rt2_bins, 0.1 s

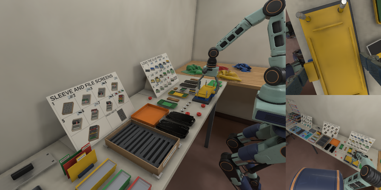R 400 -20 873, 0 0 -100, 100 1 0, 111. Base. Camera 159 1088 1360, 55 -71 -44, -80 -59 -5

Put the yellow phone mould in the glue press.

0 128 128 127 128 128 128 67 128 128 128
